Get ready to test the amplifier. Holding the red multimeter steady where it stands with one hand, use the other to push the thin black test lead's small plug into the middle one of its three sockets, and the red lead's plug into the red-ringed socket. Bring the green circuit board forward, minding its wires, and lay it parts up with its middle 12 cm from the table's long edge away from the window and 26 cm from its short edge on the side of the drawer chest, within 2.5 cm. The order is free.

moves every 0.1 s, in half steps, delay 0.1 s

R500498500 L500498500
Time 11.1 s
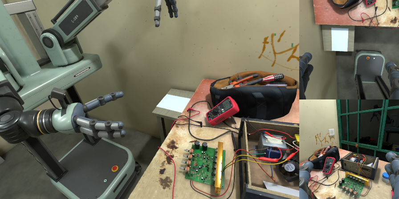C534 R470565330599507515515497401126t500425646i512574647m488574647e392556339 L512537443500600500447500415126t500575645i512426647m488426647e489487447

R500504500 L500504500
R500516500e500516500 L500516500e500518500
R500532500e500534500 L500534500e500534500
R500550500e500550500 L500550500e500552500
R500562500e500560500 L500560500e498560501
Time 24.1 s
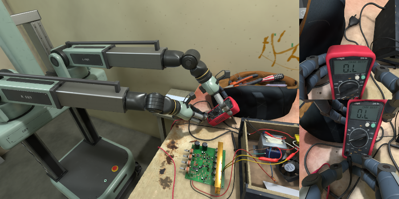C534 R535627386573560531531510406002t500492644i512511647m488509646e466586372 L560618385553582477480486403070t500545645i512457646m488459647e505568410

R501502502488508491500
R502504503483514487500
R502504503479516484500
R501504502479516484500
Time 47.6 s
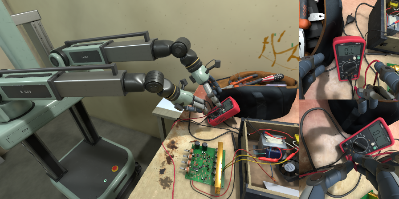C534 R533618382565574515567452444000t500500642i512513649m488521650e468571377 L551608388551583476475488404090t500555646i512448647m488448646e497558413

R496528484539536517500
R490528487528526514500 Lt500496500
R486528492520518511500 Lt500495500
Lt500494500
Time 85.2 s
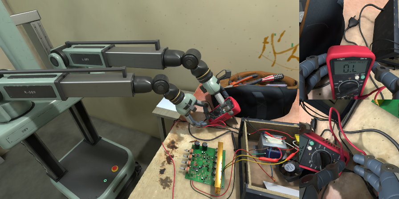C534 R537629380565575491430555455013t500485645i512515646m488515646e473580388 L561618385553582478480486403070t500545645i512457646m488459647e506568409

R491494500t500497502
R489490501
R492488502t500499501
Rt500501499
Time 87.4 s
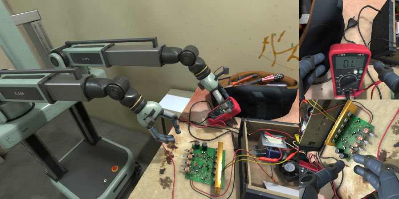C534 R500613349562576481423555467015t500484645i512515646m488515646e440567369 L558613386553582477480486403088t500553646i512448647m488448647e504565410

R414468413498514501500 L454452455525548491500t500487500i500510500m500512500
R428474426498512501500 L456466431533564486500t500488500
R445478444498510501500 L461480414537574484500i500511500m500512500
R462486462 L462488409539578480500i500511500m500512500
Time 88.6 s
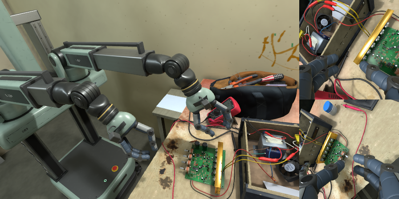C534 R483606331560576475420555475015t500484645i512515646m488515646e423561356 L538611347545583467411543488036t500527646i512474647m488474647e491560384

L478526448519546485500t500499500i500501500m500501500
L485518465512532489500
L490510478508520493500m500497501
hold
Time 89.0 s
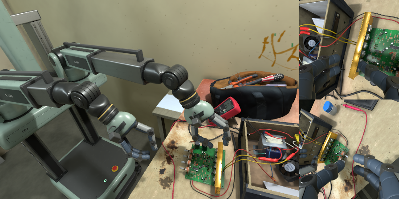C534 R483606331560576475420555475015t500484645i512515646m488515646e423561357 L535615339543583464415551515032t500525645i512476647m488477646e489564377

L498500497
hold
hold
L502504499
L503512498
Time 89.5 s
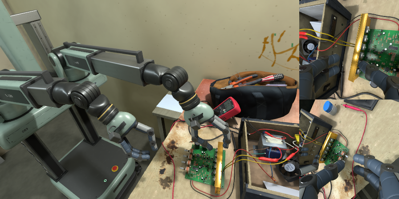C534 R483606331560576475420555475015t500484645i512515646m488515646e423561357 L535616338543583464416551518033t500526646i512475647m488475647e489565376

L504526495
L506536494
L506544494500498500500
L504548495
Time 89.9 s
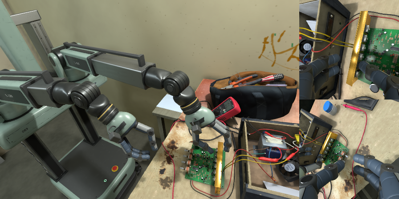C534 R483606331560576475420555475015t500484645i512515646m488515646e423561357 L535620337543583464416551518033t500526646i512475647m488475647e490568375

L503546498
L500540500
L500530500
L500520500
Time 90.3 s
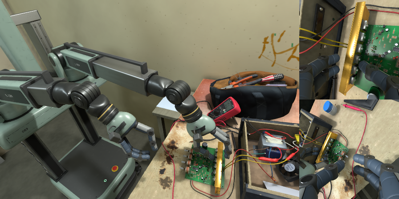C534 R483606331560576475420555475015t500484645i512515646m488515646e423561357 L536628337543583464416551517033t500526646i512475647m488475647e491575374

L500510500
hold
hold
hold
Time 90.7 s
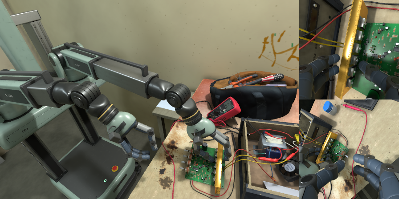C534 R483606331560576475420555475015t500484645i512515646m488515646e423561357 L536630337543583464416551517033t500526646i512475647m488475647e491577374

Lt500495500i500506500m500505500
hold
Lt500495500m500505500
Lt500500499i500506500m500505500
Lt500496499i500504499m500503499
Lt500487496i500509497m500509497
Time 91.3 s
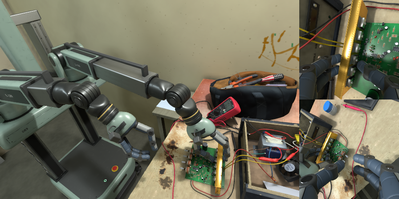C534 R483606331560576475420555475015t500484645i512515646m488515646e423561357 L536630337543583464416551517026t500523646i512481647m488480647e491577374

Lt500479492i500514494m500513495
Lt500477490i500516493m500515494
Lt500477490i500517493m500516494
Lt500480492m500516494
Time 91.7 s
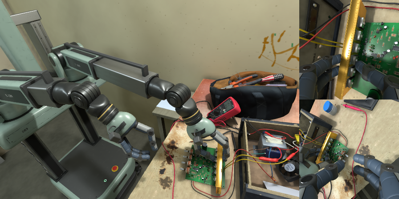C534 R483606331560576475420555475015t500484645i512515646m488515646e423561357 L536630337543583464416551517020t500519644i512482646m488481646e491577374

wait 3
L496496500
L491496500
L480496502
L471496502
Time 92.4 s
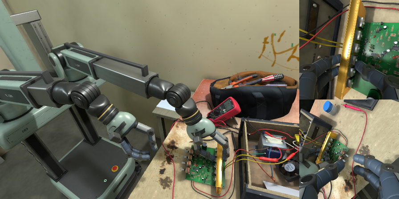C534 R483606331560576475420555475015t500484645i512515646m488515646e423561357 L536630337543583464415551517020t500519644i512482646m488481646e490577374

L461496504
L454496503
L449498504
L446498503
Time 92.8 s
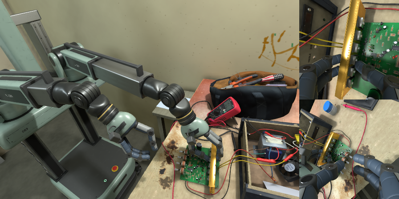C534 R483606331560576475420555475015t500484645i512515646m488515646e423561357 L530630337543583464416551517020t500519644i512482646m488481646e485577375

L452500504
L458500503
L469500502
L478500501
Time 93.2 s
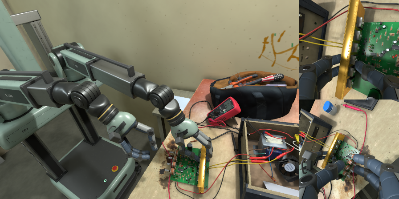C534 R483606331560576475420555475015t500484645i512515646m488515646e423561357 L522630338543583464416551517020t500519644i512482646m488481646e478577376

hold
hold
hold
hold
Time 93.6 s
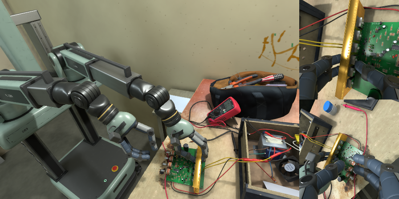C534 R483606331560576475420555475015t500484645i512515646m488515646e423561357 L520630338543583464416551517020t500519644i512482646m488481646e475577377

Lt500490497i500509497m500508498
Lt500501500i500501500m500501500
Lt500502500i500498500m500498500
Lt500504500i500496500m500496500
Lt500506500i500492500m500493500
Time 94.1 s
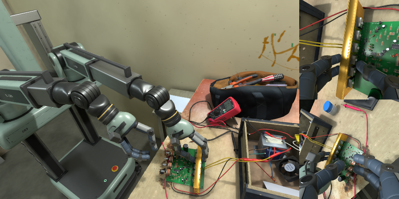C534 R483606331560576475420555475015t500484645i512515646m488515646e423561357 L520630338543583464416551517025t500521645i512479647m488480646e475577377

Lt500508500i500492499m500493500
Lt500505500i500495499m500495500
Lm500498500
Li500501500
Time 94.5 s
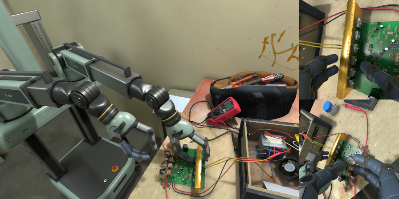C534 R483606331560576475420555475015t500484645i512515646m488515646e423561357 L520630338543583464416551517038t500528645i512473646m488473646e475577377

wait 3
L500496500
L500492500
L500480500
L498466501
L495444503
L488422511
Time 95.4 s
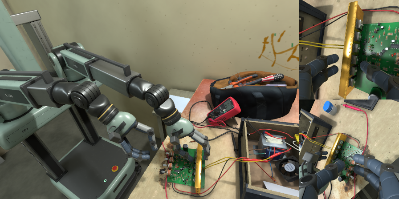C534 R483606331560576475420555475015t500484645i512515646m488515646e423561357 L520628338543583464416551517038t500528645i512473646m488473646e475575377

L479408524
L468400537
L464406541
L465418540
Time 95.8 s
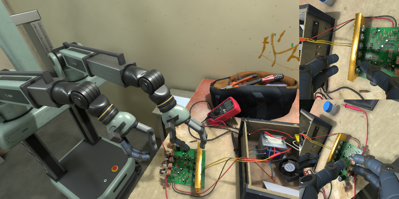C534 R483606331560576475420555475015t500484645i512515646m488515646e423561357 L517614341543583464416551517038t500528645i512473646m488473646e472564380

L472438532
L481456523
L487474514
hold
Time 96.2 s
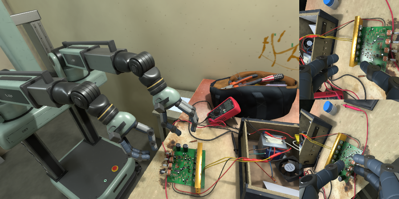C534 R483606331560576475420555475015t500484645i512515646m488515646e423561357 L512603347543583464416551517038t500528645i512473646m488473646e467554385

hold
hold
hold
hold
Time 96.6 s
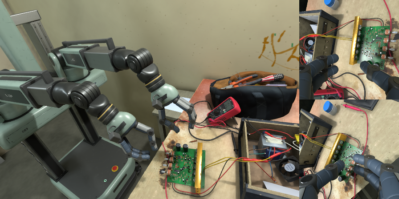C534 R483606331560576475420555475015t500484645i512515646m488515646e423561357 L511601347543583464416551517038t500528645i512473646m488473646e466553386

hold
hold
hold
hold
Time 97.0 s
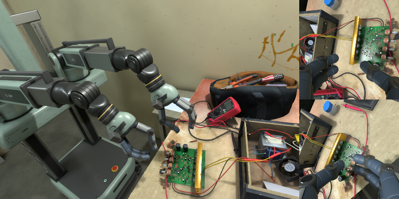C534 R483606331560576475420555475015t500484645i512515646m488515646e423561357 L511601347543583464416551517038t500528645i512473646m488473646e466553386

hold
hold
hold
hold
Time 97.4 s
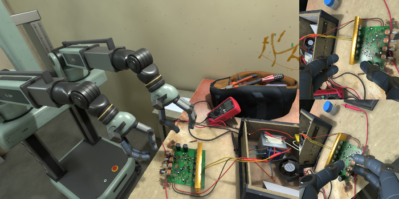C534 R483606331560576475420555475015t500484645i512515646m488515646e423561357 L511601347543583464416551517038t500528645i512473646m488473646e466553386

done
